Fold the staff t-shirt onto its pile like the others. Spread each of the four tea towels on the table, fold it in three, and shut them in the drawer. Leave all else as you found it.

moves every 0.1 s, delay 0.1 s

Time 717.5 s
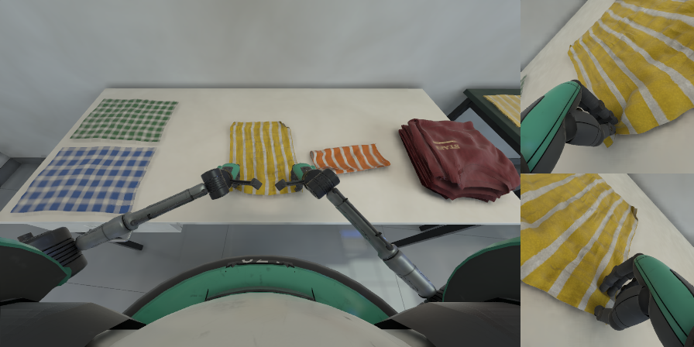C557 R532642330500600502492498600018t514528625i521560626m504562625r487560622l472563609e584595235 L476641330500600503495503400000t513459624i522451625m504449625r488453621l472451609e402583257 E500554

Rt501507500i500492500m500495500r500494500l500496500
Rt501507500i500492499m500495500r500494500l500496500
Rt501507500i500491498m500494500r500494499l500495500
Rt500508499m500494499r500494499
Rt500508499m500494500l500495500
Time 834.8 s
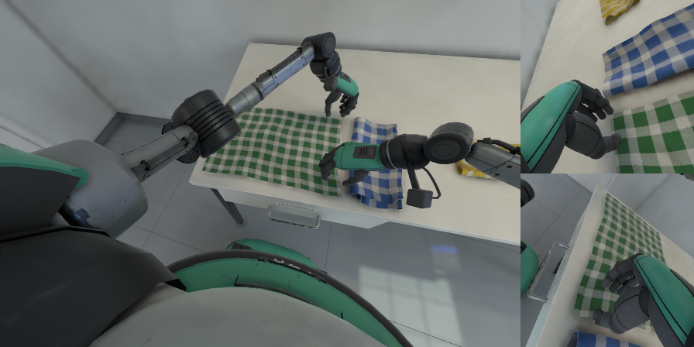C562 R545605300498600501409498541036t515521624i521572625m504572625r487573621l472574609e621545228 L557604361501600500400502499031t515476624i521430625m504430626r488429622l473428609e472558306 E517554

R499506500 L500505498
R498512500 L499511497
R497515499 L499515496
R497514499 L500513496
R497509499 L500508497
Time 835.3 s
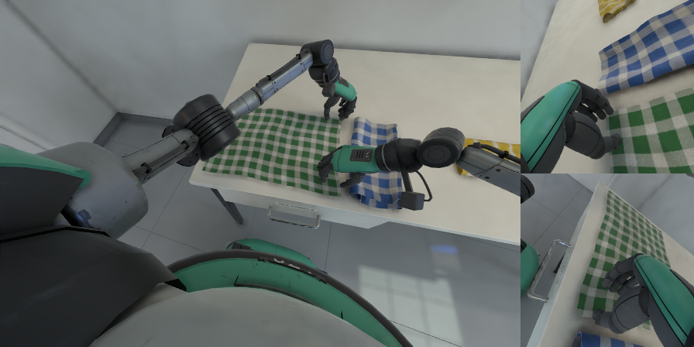C562 R544609300499600501409498541036t515521624i521572625m504572625r487573621l472574609e620546228 L557608360502600500400502498031t515476624i521430625m504430626r488429622l473428609e471560305 E517554

hold
hold
hold
R500503500 L500503499
R500505500 L500507499
R500507500 L500509500e499500501
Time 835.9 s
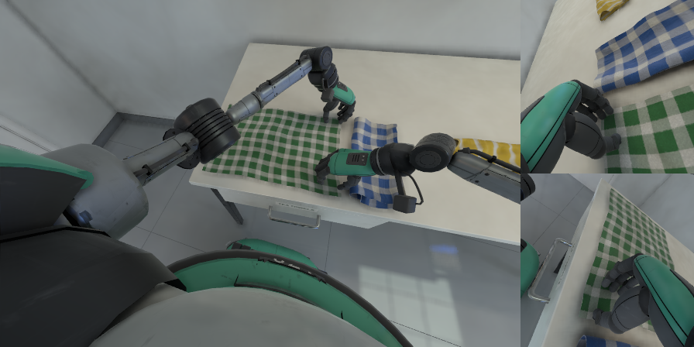C562 R543612300499600501409498541036t515521624i521572625m504572625r487573621l472574609e620548229 L557611359502600500400502498031t515476624i521430625m504430626r488429622l473428609e471561304 E517554

R500506500 L500508500e498498502
Le498498501
Rt500501500 L499504500t499500500
hold
hold
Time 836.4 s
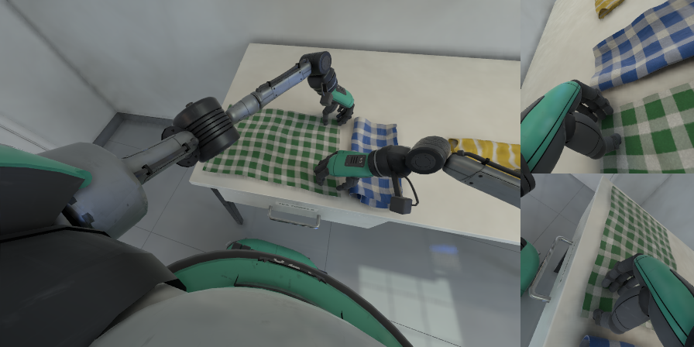C562 R543614300499600501409499541035t515521624i521572625m504572625r487573621l472574609e620548229 L557613359502600501400502498031t515477624i521430625m504430625r488429622l473428609e471560305 E517554

R500503500 L499504500500500500500m500499500
hold
Li500499500
hold
Lt499501500
hold
Rt501503500i500498500m500498500r500498500l500497500 Lt500498500i500502500m500503500r500503500l500503500
Rt501505500i500496500m500496500r500495500l500494500 Lt500496500i500504500m500505500r500505500l500505500
Rm500496500 Li500505500m500505500r500505500
Ri500496500m500496500r500495500l500495500 Lt500495500i500505500m500505500r500505500l500505500
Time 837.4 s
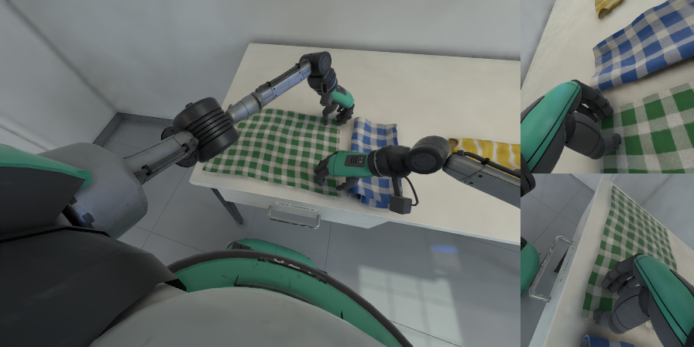C562 R543614300499600501409499541032t515522624i521569625m504569625r487569621l472570609e620548229 L557613359502600501400502498028t515476624i521432625m504433625r488433622l473431609e471561305 E517554

Rt500504500i500496500m500496500r500495500l500495500 Li500505500m500505500r500505500l500505500
Rt500505500i500496500m500496500r500495500l500495500 Lt500495500i500505500m500505500r500505500l500505500
Ri500496500m500496500r500495500l500495500 Lt500495500i500505500m500505500r500505500l500505500
Rt500505500i500496500m500496500r500495500l500495500 Lt500494500i500505500m500505500r500505500l500505500
Rt500506500i500496500m500496500r500495500l500495500 Lt500494500i500505500m500505500r500505500l500505500
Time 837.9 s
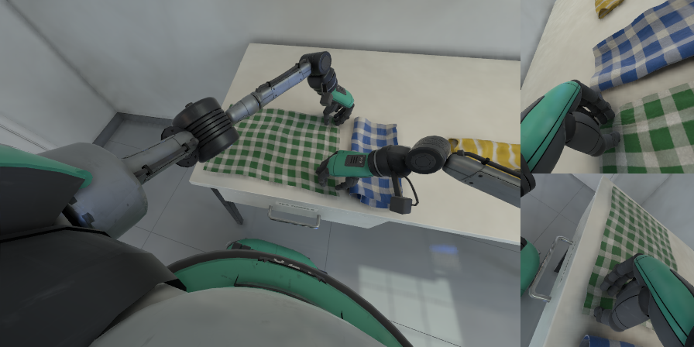C562 R543614300499600501409499541023t515526624i521564625m504563625r487562621l472562609e620548229 L557613359502600501400502498017t515472625i521439625m504440625r488440622l473439609e471561305 E517554

Ri500496500m500496500r500495500l501495500 Lt500493500i500505500m500505500r500505500l500505500
Rt501507500i500496500m500495500r500495500l501495500 Lt500492499i500506500m500505500r500505500l500505500
Rt501507500i500495500m500495500r500495500l500495500 Lt500491499i500506500m500505500r500506500l500505500
Rt501507499i500495500m500495500r500495500l500495500 Lt500491499i500506499m500505500r500506500l500505500
R500504500t501502499i500495500m500495500r500495500l500495500 Li500507498m500506499r500506500l500505500
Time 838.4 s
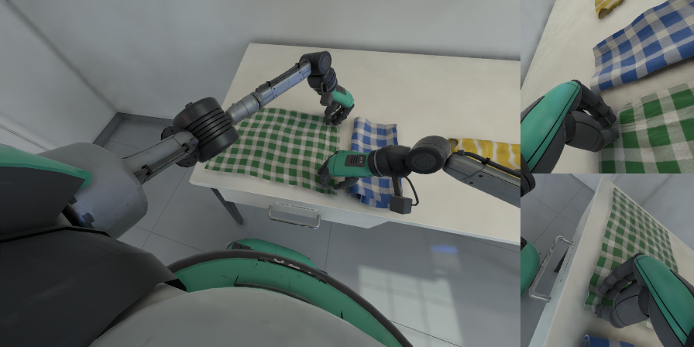C562 R543613301499600501409499541012t514530625i521558626m504556625r487554622l472554609e620548229 L557613359502600501400502498004t515466625i521447626m504447626r487449622l472446609e471561305 E517554

Ri500493500m500495500r500495500l500495500 L499505501t500495499i500504499m500502499
Ri500492499m500495500r500495500 Lt502481494i499510497m500505498
Ri500491498m500494500 Lt503469487i498517493m501508496
Rt501508498m500498499 Lt505460480i498521490m501511494
Rt502522494i499486495m501496497
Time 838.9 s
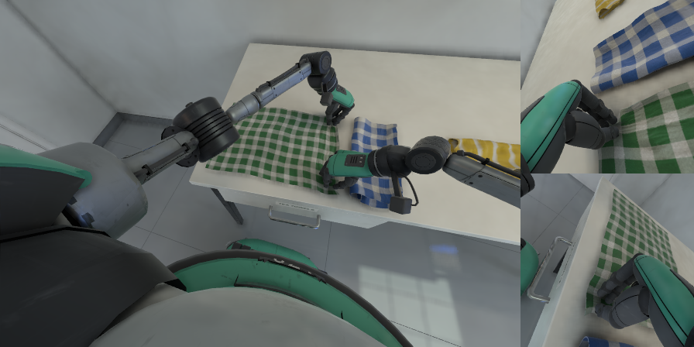C562 R543613301498600502409498541006t515530624i521552626m504549626r487547622l472549609e620548229 L557613359502600501400502498000t515465625i522450626m504450626r487453622l472451609e471560305 E517554

Rt504533487i498483492m501493495
Rt504533485i498483492m501491495 Li498520490
Rm500492496
Ri498483491
Rt507528486i498482491m502491497
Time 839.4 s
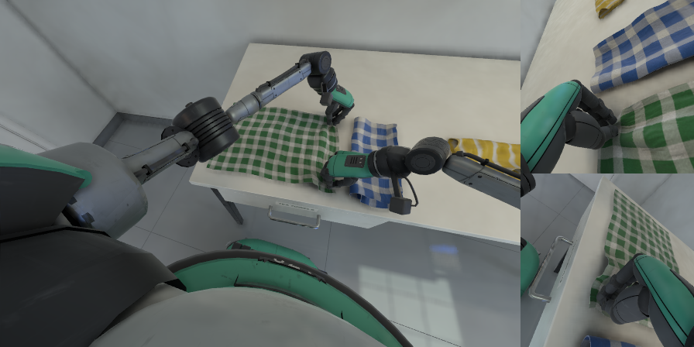C562 R543614300498600501409498541000t513542622i521546624m503547624r487547622l472549609e620549229 L557613359502600501400502498000t515464625i521449626m504451625r487453622l472451609e471560305 E517554

hold
Rt507527486m502491496
hold
R500501500t505528485
R500497500499500500500
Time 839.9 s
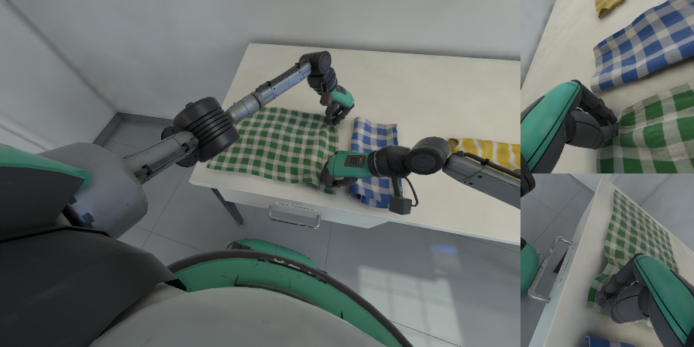C562 R543614300498600501409498541000t513543622i521547624m504546624r487547622l472549609e620548229 L557613360502600501400502498000t516464625i522449626m504451625r487453622l472451609e471560305 E517554

R499494501499500499500t506528485m501491495
R499491501
R499493501
hold
Rt505527486i498485492m498495495r500504500l500502500
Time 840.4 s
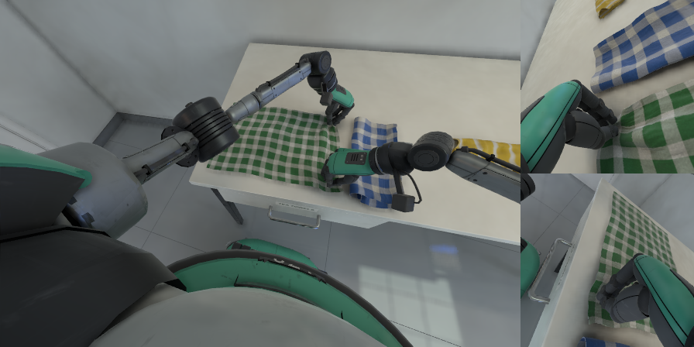C562 R543611300499600501409499541000t514543622i521547624m506547626r487547622l472549609e620548229 L557613359502600501400502498000t516464625i522449626m504451625r487453622l472451609e471560305 E517554

Rt504519491i499490495m498497497l500504500
Rt502510495i500494497m498499498
Rt501500499i500499499m500501500
Rt500494501i499503501m500502501
Rm500502501
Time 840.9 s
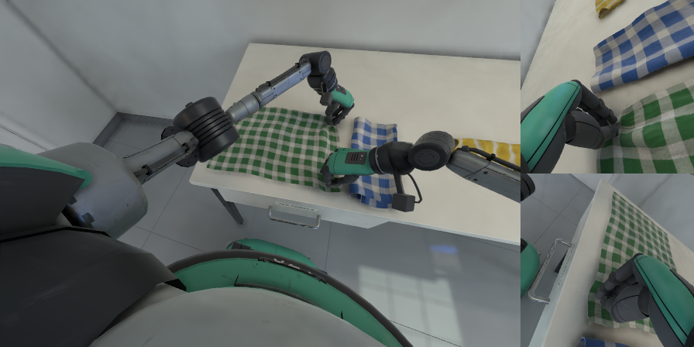C562 R543611300499600501409499541000t513544621i523549625m503550625r487551622l472552609e620548229 L557613359502600501400502498000t516464625i522449626m504451625r487453622l472451609e471560305 E517554

R500500501
hold
Rt502512496i499492497m500496498
Rt504525488i497486493m501492495
Rt504526486i497484492m501492495r500501500l500501500
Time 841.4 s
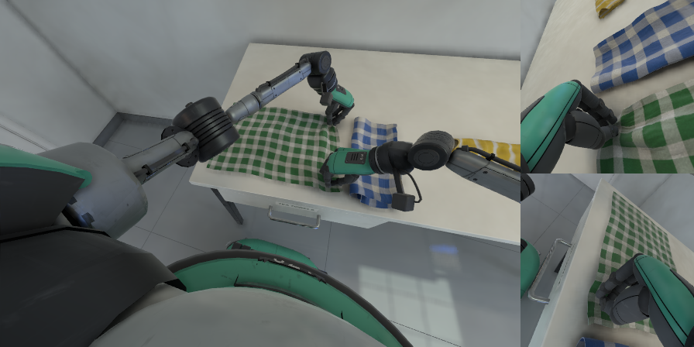C562 R543611300499600500409499541000t514545621i523548625m503549625r487551622l472552609e620548230 L557613359502600501400502498000t516464625i522449626m504451625r487453622l472451609e471560305 E517554

Rt503511494i498495497m500501499r500506501l499506501
R500499501t501488502i501512502m500514501r500513501l499515501
R500498501t501473504i502526503m500520501r500516500l500517500
Rt501472504i502520502m500514501r501512499
R499498500t500482502i500514500m501511500r501509499l501508499
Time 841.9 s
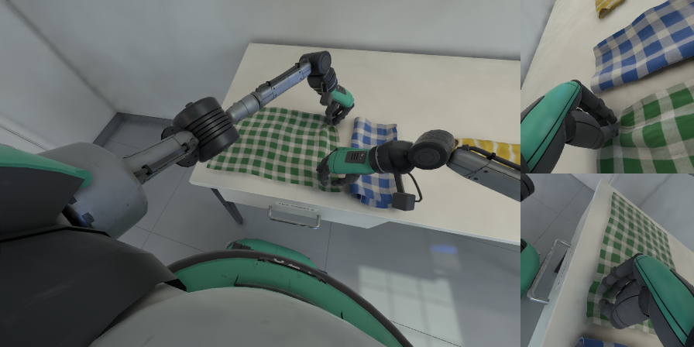C562 R543610301499600501409499541027t513526623i523569627m503567626r487567622l472570610e620548230 L557613359502600501400502498000t516464625i522449626m504451625r487453622l472451609e471560305 E517554

Rt500494501i499504499r500506500l501505500
R500498501t501499501
R500498501
Rt501501500
R499498500i499499499
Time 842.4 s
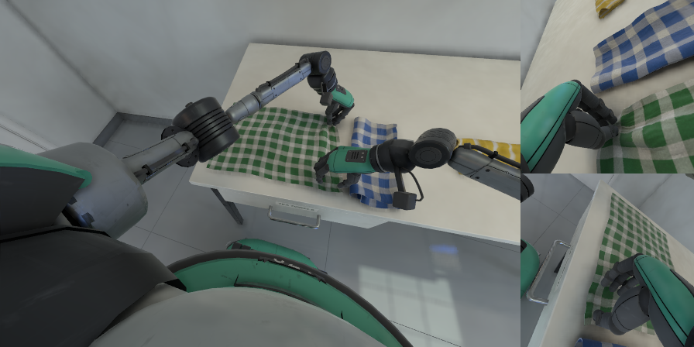C562 R542609301499600500409499541037t514520624i522573626m504573625r487572622l472575610e620547230 L557613359502600501400502498000t516464625i522449626m504451625r487453622l472451609e471560305 E517554

Rt501501500m500499500
R499498501
hold
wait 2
R501502500
R502504501
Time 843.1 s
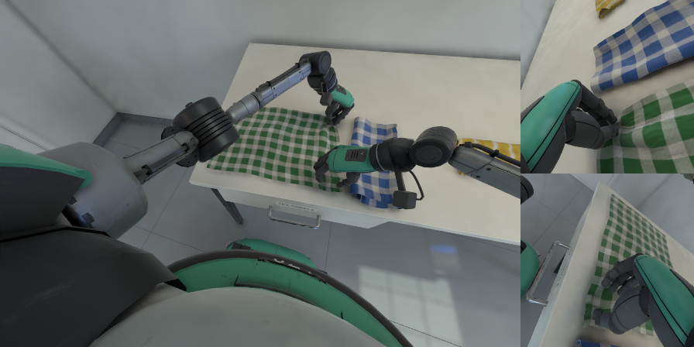C562 R542609301499600501409499541035t515521624i521572625m504572625r487572622l472575610e620547230 L557613359502600501400502498000t516464625i522449626m504451625r487453622l472451609e471560305 E517554

R503507502
R504509503
R504511503
R504510503
R503508502e499499503
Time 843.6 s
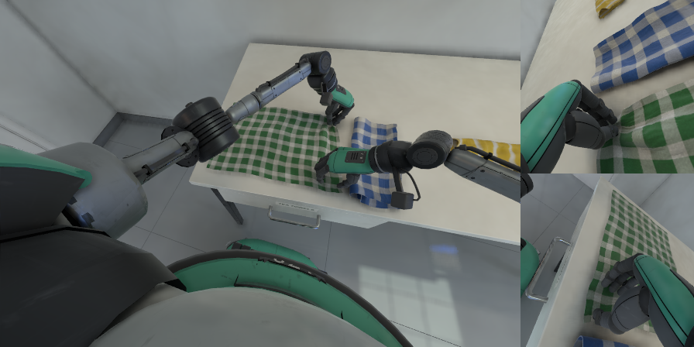C562 R543612302499600500409499541035t515521624i521572625m504572625r487572622l472575610e619548230 L557613359502600501400502498000t516464625i522449626m504451625r487453622l472451609e471560305 E517554

R503506502
R503505501499500499500
Rm500501500
R502505501
Rt499502500i500499500m500499500r500495500l500496500
